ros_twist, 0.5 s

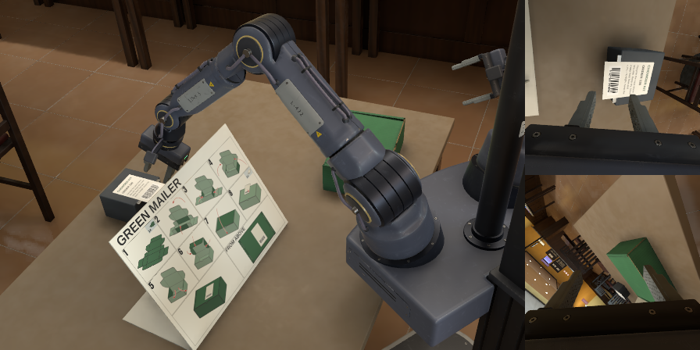R 386 -348 187, 68 53 -50, -65 12 -75, 86. L 594 452 146, 34 22 -91, 76 50 41, 46. Base. Camera -581 779 1093, 68 -36 -64, -52 -85 -8

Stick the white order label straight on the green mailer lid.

right_twist: {linear: {x: 0.000, y: 0.000, z: 0.000}, angular: {x: 0.00, y: 0.00, z: 0.00}}
right_gripper: {position: 0.086}
left_twist: {linear: {x: 0.022, y: 0.021, z: -0.054}, angular: {x: 0.00, y: 0.00, z: 0.00}}
left_gripper: {position: 0.046}
cmd_vel: {linear: {x: 0.000, y: 0.000}, angular: {z: 0.000}}
